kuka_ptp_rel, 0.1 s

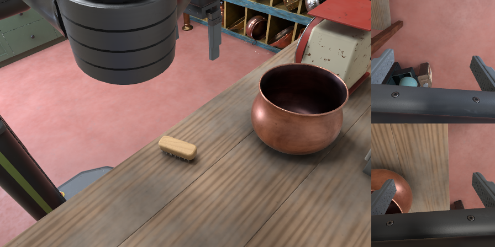R joints -2 80 132 81 -95 41, 329 -409 241, 0 0 -100, 0 100 0, 110. L joints 63 -24 49 -4 -109 32, 592 -104 211, 0 0 -100, 0 100 0, 110. Torso joints 852. Camera -11 -798 525, 43 56 -71, 73 -67 -9

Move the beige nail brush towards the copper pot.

R: PTP_REL {A1 0.03, A2 -0.04, A3 -0.16, A4 0.06, A5 -0.04, A6 -0.13}
R: GRIP(102.0)
L: PTP_REL {A1 0.14, A2 0.03, A3 -0.25, A4 0.06, A5 0.03, A6 0.07}
